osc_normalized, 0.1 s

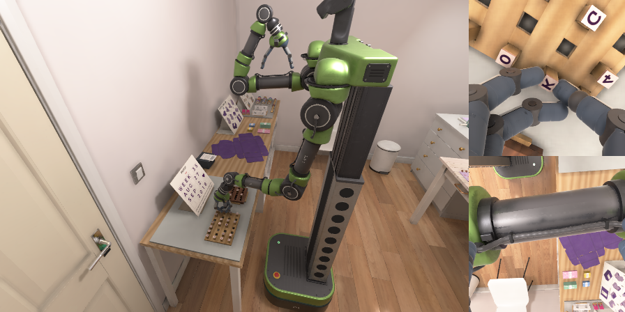R 266 -213 1587, 0 0 -100, 100 0 0, 126, tips 0 -75 146, 12 74 147, -12 74 147. L 503 126 843, -5 0 -100, 91 42 -5, 0, tips 0 14 145, 12 -11 144, -12 11 128. Base. Camera 211 986 1831, 20 -81 -56, -98 -22 -3

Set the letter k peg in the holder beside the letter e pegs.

[0.000, 0.000, 0.000, 0.000, 0.000, 0.000, -1.00, 0.000, 0.000, 0.000, 0.000, 0.000, 0.000, 0.000, 0.000, 0.000, 0.000, 0.000, 0.000, 0.000, 0.000, 0.000, 1.00, 0.000, 0.000, 0.000, 0.000, 0.000, 0.000, 0.000, 0.000, 0.000, 0.000, 0.000, 0.000]
